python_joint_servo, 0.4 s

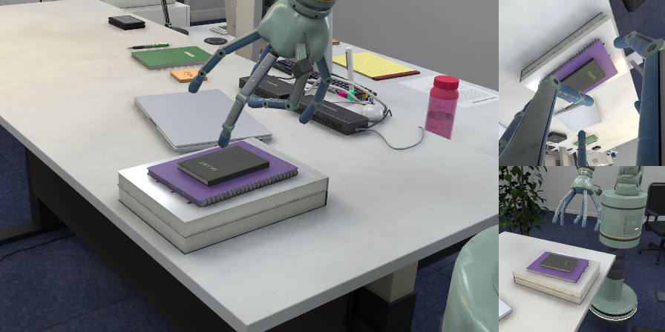R joints 49 9 13 26 -29 9 -1, 356 -459 200, 32 -29 -90, 67 -60 43, 134, tips 0 20 176, 78 -25 192, 59 81 191, -59 81 192, -75 -24 191. Torso joints 247. Camera 262 475 547, 10 -90 -41, -99 -13 4
arm.servo_j([0.863, 0.160, 0.224, 0.446, -0.503, 0.151, -0.019])
arm.gripper.move(0.134)
arm.move_thumb(0.000, 0.020, 0.176)
arm.move_index(0.078, -0.025, 0.192)
arm.move_middle(0.059, 0.081, 0.191)
arm.move_ring(-0.059, 0.081, 0.192)
arm.move_little(-0.075, -0.024, 0.191)
torso.move(0.247)

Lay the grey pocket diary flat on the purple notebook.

finish()
